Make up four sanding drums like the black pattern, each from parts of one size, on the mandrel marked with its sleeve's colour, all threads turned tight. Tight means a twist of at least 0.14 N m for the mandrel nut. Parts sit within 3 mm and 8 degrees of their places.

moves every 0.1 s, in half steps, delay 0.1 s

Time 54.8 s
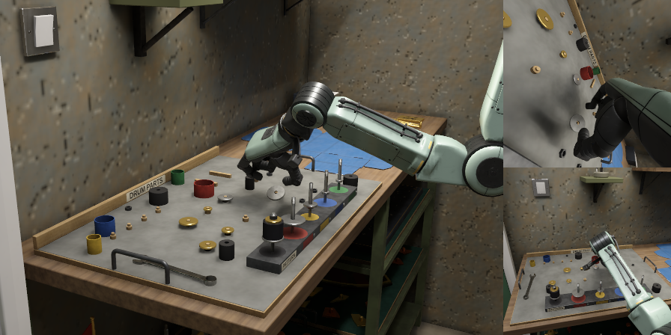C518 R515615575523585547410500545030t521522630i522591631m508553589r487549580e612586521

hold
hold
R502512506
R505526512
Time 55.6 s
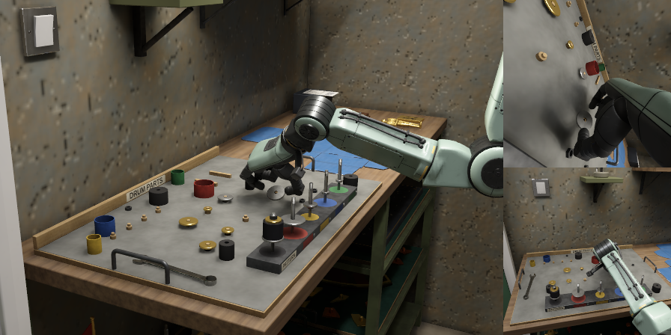C518 R517622579523585548410500543030t521522630i522591631m508553589r487549580e614586521

R503508503
hold
R500500500
Rt500501499i500498499
Rt501505499i501495499
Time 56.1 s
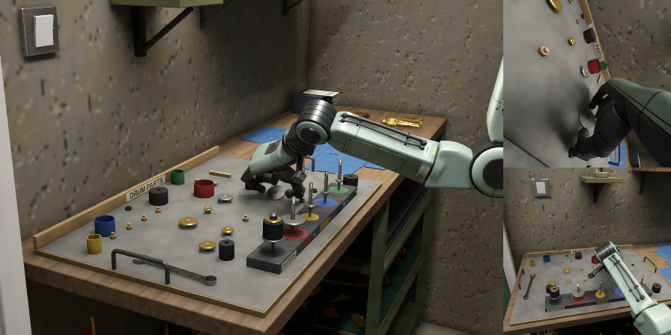C518 R517624579523585548410500543030t521522630i522591631m508553589r487549580e615586520

hold
Ri501495500
Rt500503500i500495500
Rt500503500i500495500
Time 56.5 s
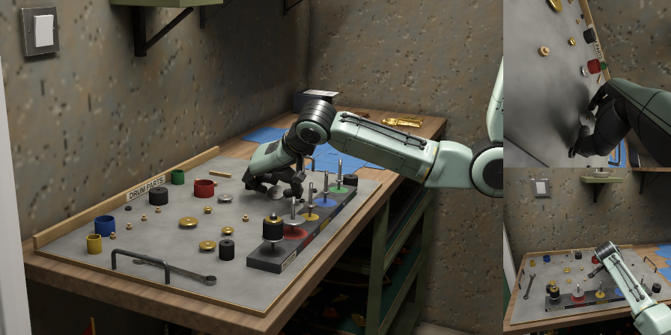C518 R517624579523585548410500543022t522527629i523585630m508553589r487549580e615586520

Rt500503500i499500500
Rt500500499i500499499
Rt500502499i500496499m500500498r500500498
Ri501495499m500500496r500500496
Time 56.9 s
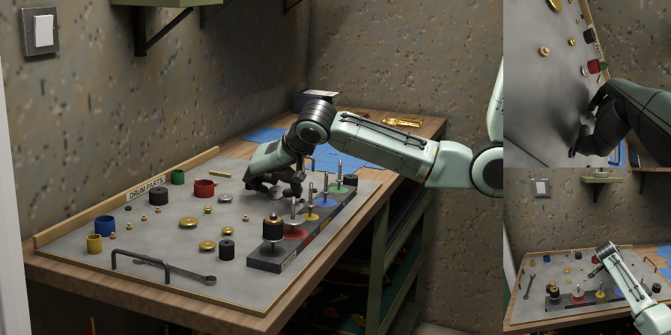C518 R517624579523585548410500543020t522528629i523584630m508553589r487549580e615586520

Rt501503499
Rt501504499i501495499m500500496r500500496
Rt501505499m500500496r500500497
Ri501493498m500500496r500500497
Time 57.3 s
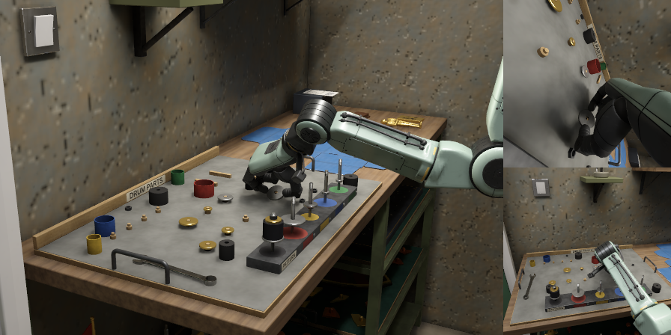C518 R517623579523585548410500543020t522529629i523583631m508553584r487549575e615586520

Rm500500496r500501497
hold
Rt500505498m500500497r500501497
R501500502m500500497r500501497
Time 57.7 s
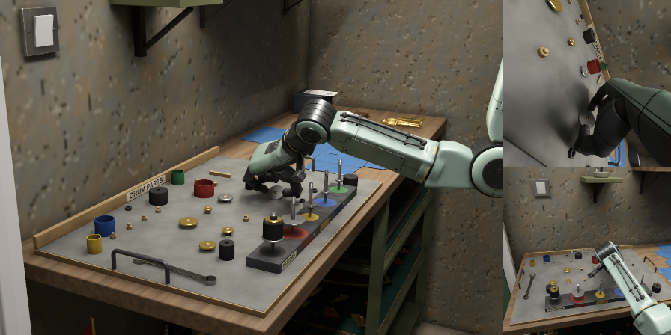C518 R517623579523585548410500543020t522529629i523583631m508553579r487550571e615586520

R501490502
R503474500m500501498r500501498
R506452495496496501500
R517436489490490503500
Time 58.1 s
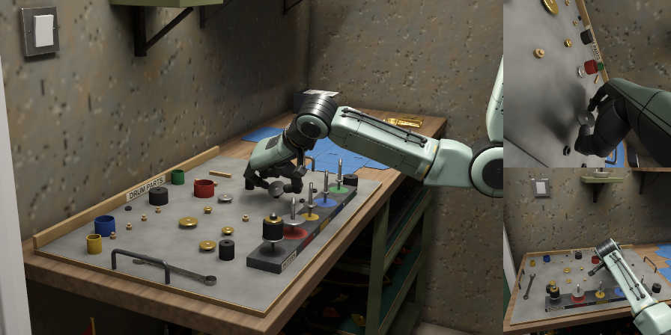C518 R518620579522585548410500543020t523529629i523582631m508553576r486551568e615586521

R529436481484484506500
R540446476478480508500
R542458475475478508500
R542468475477478507500
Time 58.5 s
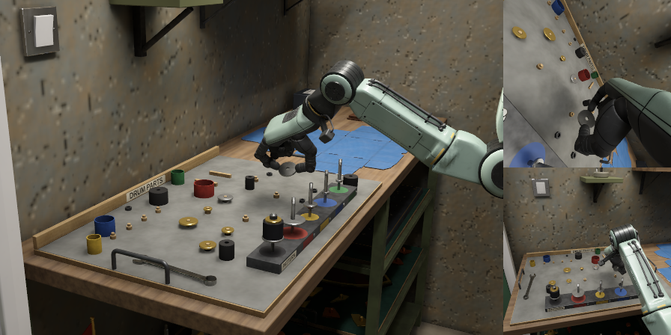C518 R524607574512592538405500530020t523529629i523582631m508554576r486551568e620587520

R541474474475478505500
R542478472474478504500
R541482474473478502500
R541486474473478502500
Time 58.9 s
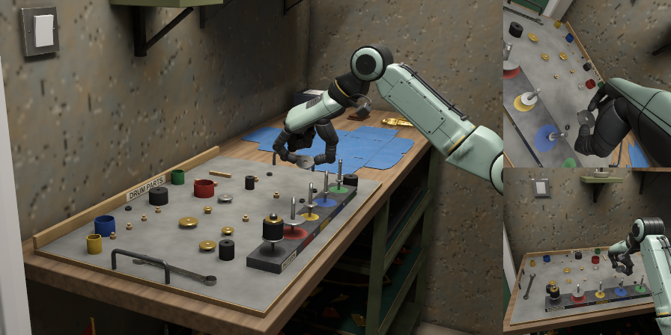C518 R533601567503598522401500513020t523529629i523582631m508554576r486551568e626587517

R539490475472478500500
R537496476473478499500
R525506484483484499500
R514516491490492498500
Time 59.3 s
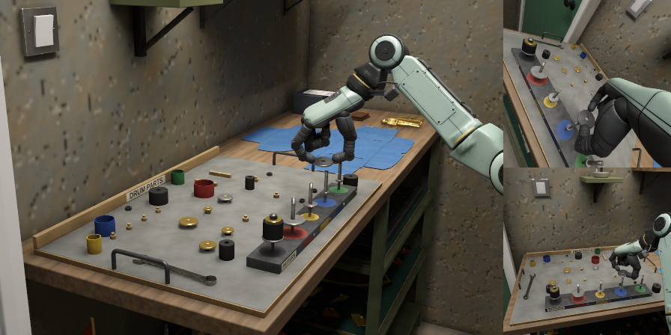C518 R541600561499600504400499496020t523529629i523582631m508554576r486551568e626587517

R505514496
R502506499
hold
hold
hold
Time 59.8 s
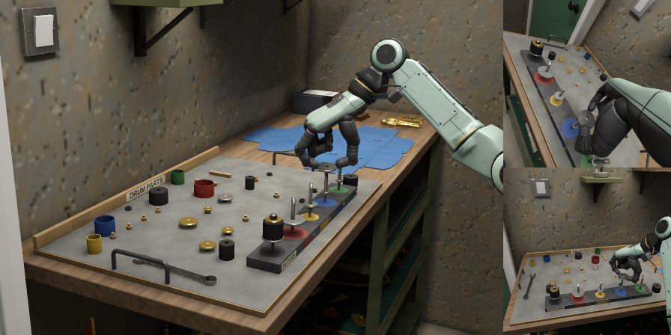C518 R542602560500600500400500494020t523529629i523582631m508554576r486551568e627587516

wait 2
R500506500
R499512498
R499518498
R500524500
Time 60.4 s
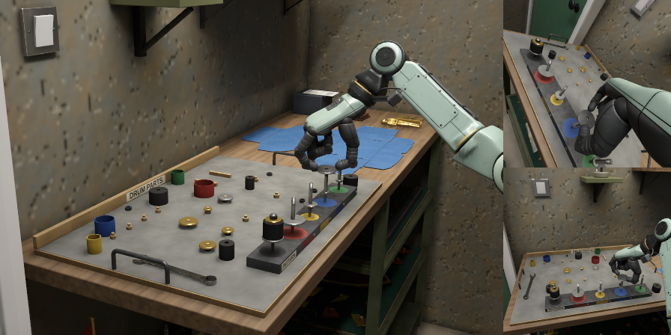C518 R542604560500600500400500494020t523529629i523582631m508554576r486551568e627587516

R500536500
R500544500
R500540500
R500530500
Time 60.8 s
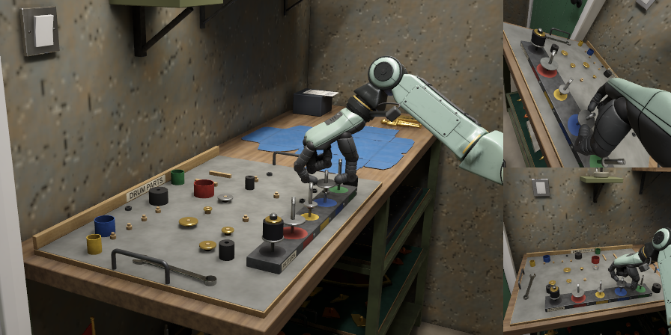C518 R542612560500600500400500494020t523529629i523582631m508554576r486551568e630587513

R500516500
hold
hold
Rt500502500i501497499
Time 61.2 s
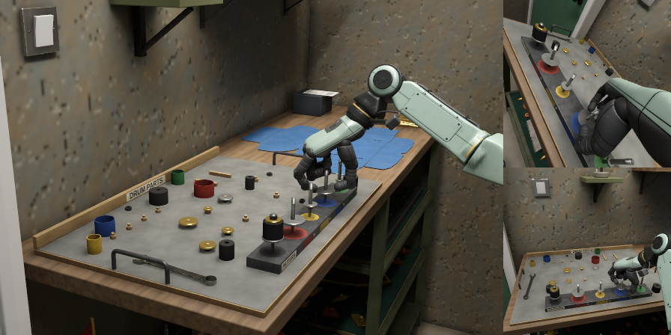C518 R542615560500600500400500494020t523529629i523582631m508554576r486551568e631587512

Rt500499500i500499500
Ri500501500
Rt500499500
Rt500499500i500502500
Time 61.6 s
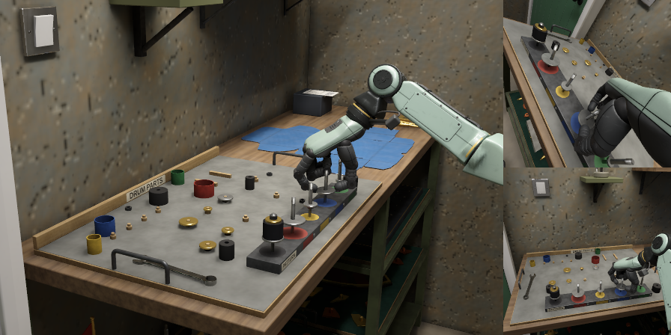C518 R542615560500600500400500494021t523528629i523583631m508554576r486551568e631587512

Rt500498500i500502500
Rt500495500i499506500m500500501r500500501
Rt499495501i499506500m500499506r500498506
Rm500500507r500497508
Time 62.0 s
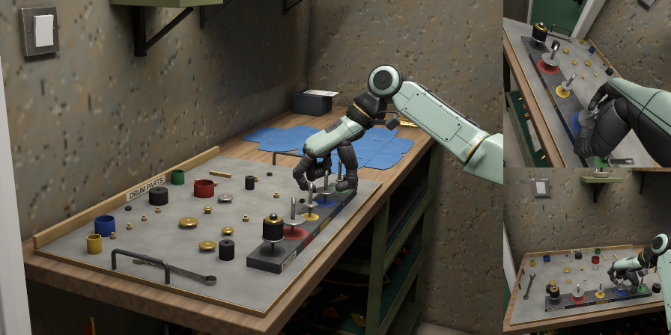C518 R542615560500600500400500494027t523524629i522587631m508554577r486551568e632587512

Rm500500507r500498508
Rm500500507r500500506
Rm500499506r500500504
hold
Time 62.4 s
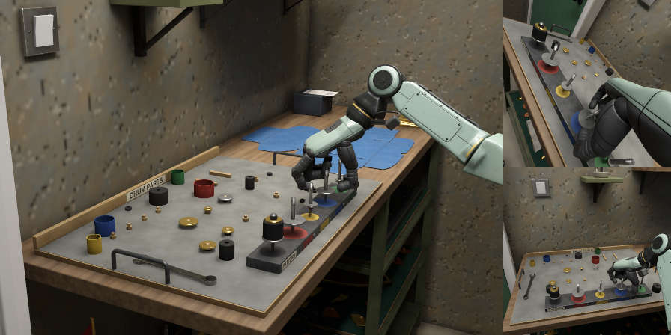C518 R542615560500600500400500494030t522522630i522590631m508553586r487548578e632587512

hold
R500480500m500500501
R498456501t500502499i500498500
R494432502498504501500t500501500
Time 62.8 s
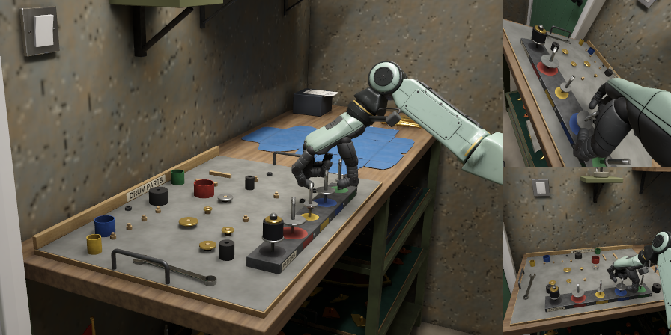C518 R542612560500600501400500495030t522522630i522590631m508552589r487548579e631587512

R488420502498510501500t500506499i500494498m500500498r500500498
R475436505499520498500t500502499i500499499m499500500r500500501
R462462508499530498500t500503499i501496499m500500499r500500499
R457484511500536500500t500499500i500502501m500500501r500500501
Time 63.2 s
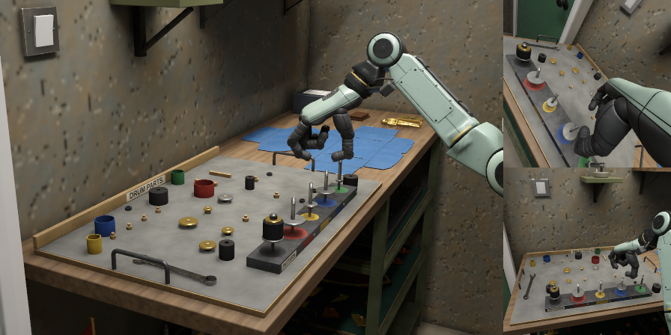C518 R538597561500600500400500506024t522526629i522586630m508552589r487548579e625587518

R455498509500538500500i500501501
R455508509500538500500
R457512511501538502500
R457516511501536502500
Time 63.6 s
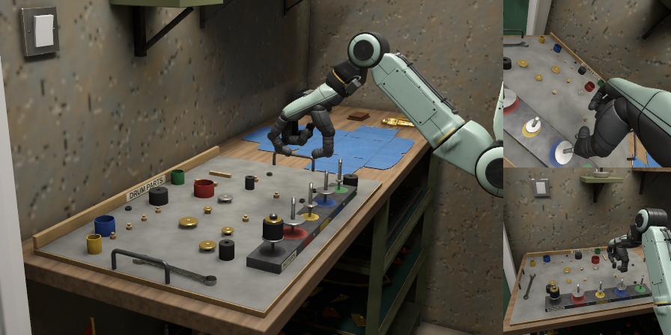C518 R528597563500600499406501535025t522525629i522587631m508552589r487548579e620587521

R457520511501536502500
R455520509501538502500
R457518508500538500500
R458518509500536500500
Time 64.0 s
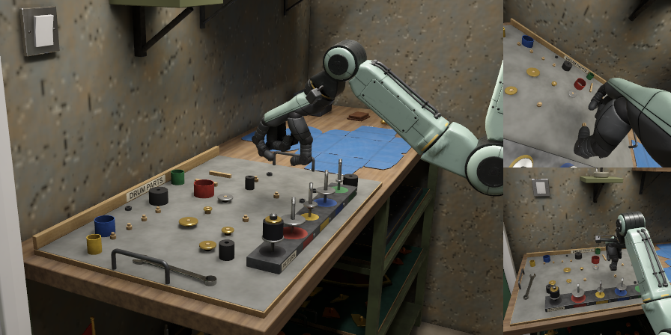C518 R518602566500600499421500561025t522525629i522587631m508552589r487548579e615586522

R457518511501536502500
R455518509501538502500
R455520509502538499500
R457520511502536499500
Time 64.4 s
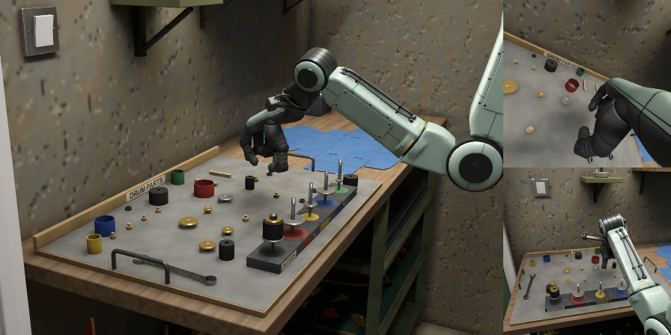C518 R508606568500600500442500581025t522525629i522587631m508552589r487548579e606585524

R458518509501536502500
R457518508501538502500
R455520509500538500500
R457520511500536500500
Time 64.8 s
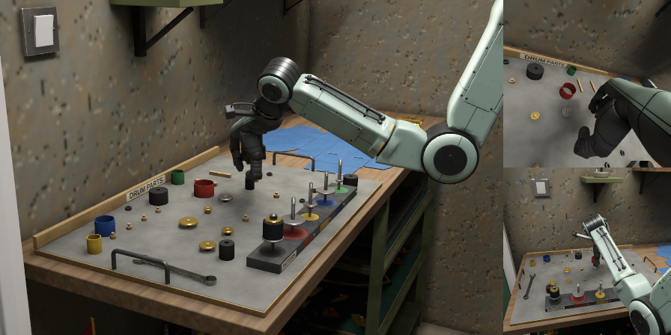C518 R498610570500600500467500595025t522525629i522587631m508552589r487548579e594582525

R458522509500536500500
R468522506500528500500
R478518505501518502500
R490510503501510502500
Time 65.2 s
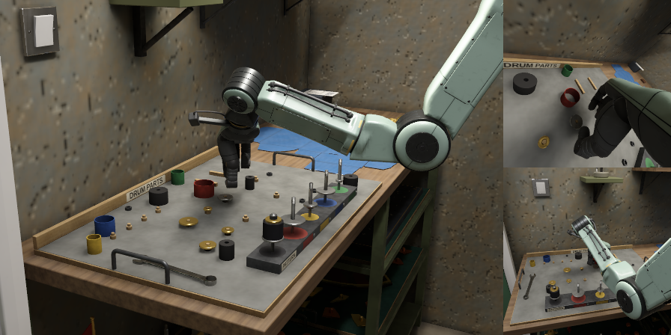C518 R490615572500600500491500600025t522525629i522587631m508552589r487548579e581576526

R496504501
R500502500
hold
hold
hold
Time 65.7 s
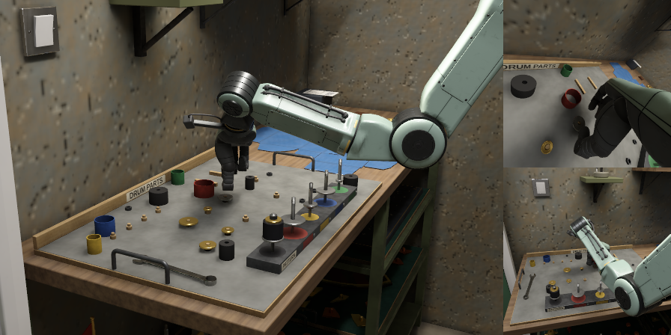C518 R489616572500600500494500600025t522525629i522587631m508552589r487548579e579575526

hold
R500512500
R499526498
R500532497
R502532499
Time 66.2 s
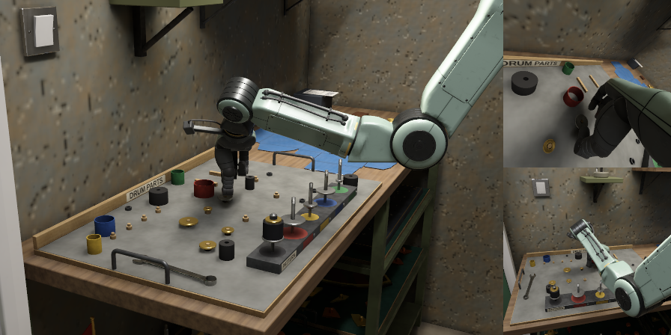C518 R489620572500600500494500600025t522525629i522587631m508552589r487548579e579576526

R500526500
R500516500
R500508500
hold
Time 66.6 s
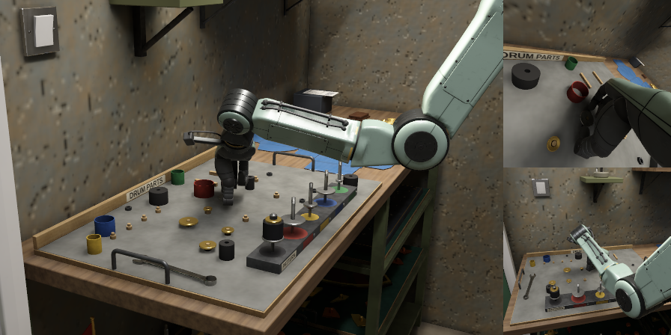C518 R489625572500600500494500600025t522525629i522587631m508552589r487548579e580576526

hold
Rt500502500i500498500
Rt500505500i500495500
hold
Rt500504500i500495500
Ri501495500
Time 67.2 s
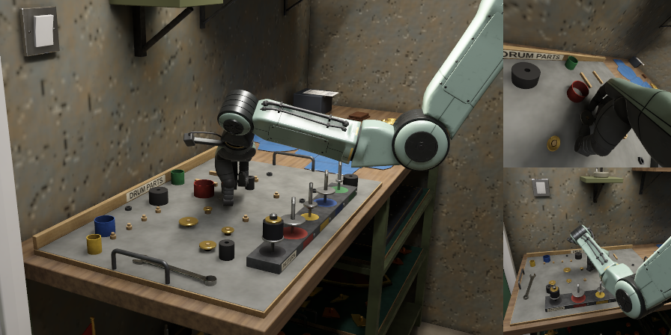C518 R489625572500600500494500600019t522529629i523583631m508552589r487548579e580576526

Rt500502500i500495500
Rt500498499i500499499
Rt501501499i501498499m500500499r500500499
Rt501503498i501496498m500500496r500500496
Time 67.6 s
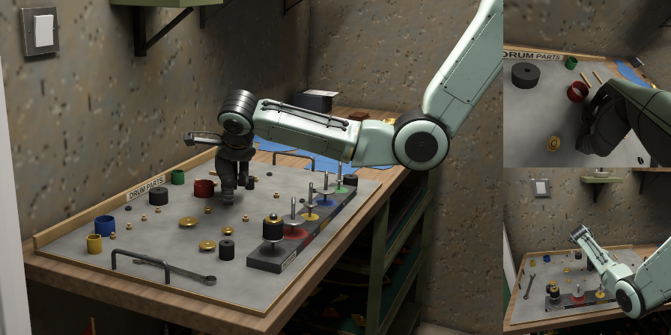C518 R489625572500600500494500600017t522530629i523580631m508552589r487548579e580576526

hold
Rt500504499i500495498m500500496r500500496
Rt500502500m500500496r500500497
Ri501495499m500500496r500500497
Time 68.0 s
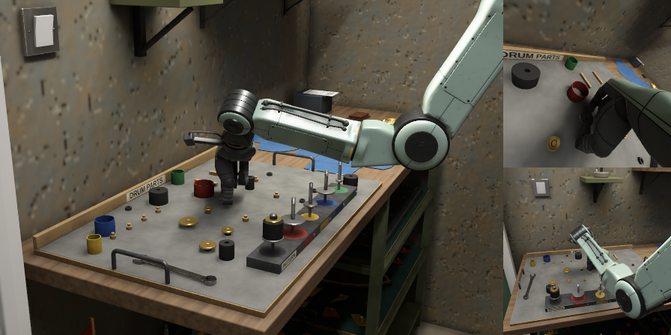C518 R489625572500600500494500600015t523532628i523579630m508552585r487548575e580576526

Ri501496499m500500497r500501498
hold
hold
R500488500
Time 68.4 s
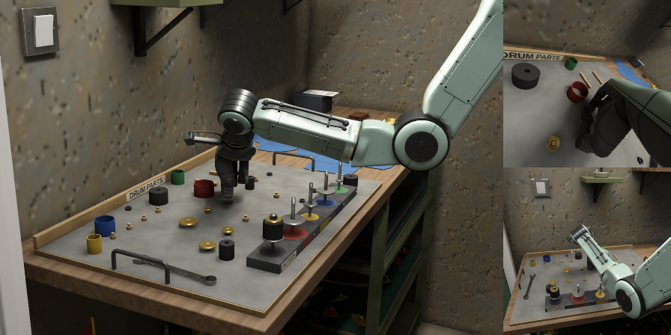C518 R489625572500600500494500600014t523532629i524579630m508553581r487549572e580576526

R504472502
R525458505500498500500i500495499r500501499
R553450507500496500500t499503498m500501498r500501498
R579452509500494500500i501494498m500501497r500501498
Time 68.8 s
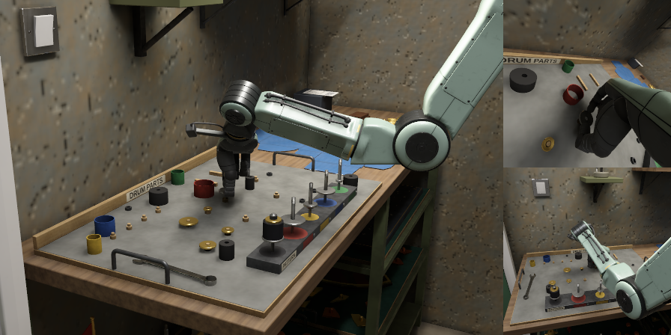C518 R492619572500600500493500600014t523532629i523579630m508553581r487549572e582577526

R597460512499494498500r500501497
R603464513499492498500t500503498m500500497
R604466514502492499500
R604468514502492499500
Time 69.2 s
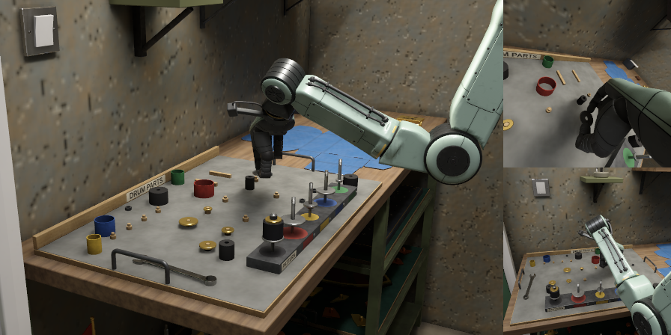C518 R511610575499600500488500599014t522532629i523579631m508554578r487551569e598583525

R605470513499492498500
R607470515499492498500
R604470514500492497500
R594478512500494497500
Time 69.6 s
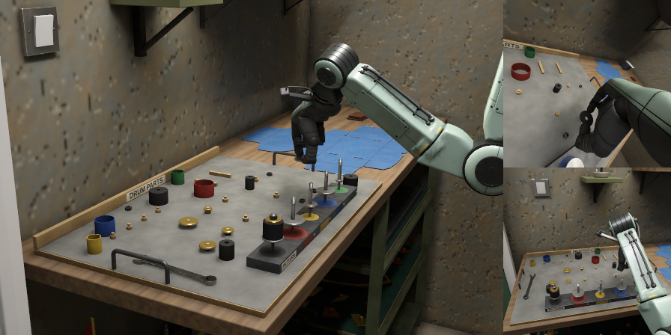C518 R535603578499600500481500598014t523532629i523579631m508553576r487551568e616586521

R580490511502494499500
R553506507m500501499r500501499
R527516504
R510514502
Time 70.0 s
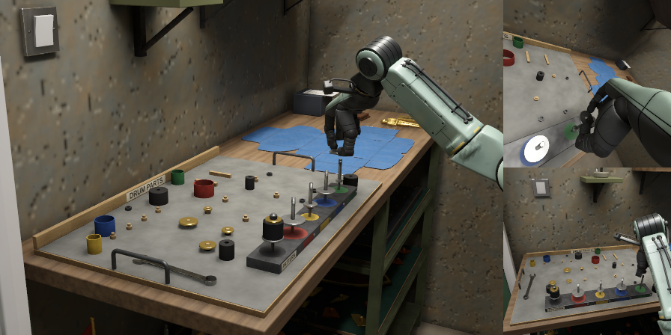C518 R552600580499600500477500597014t523532629i523579631m508554576r487551568e629587516

hold
R500502500
hold
hold
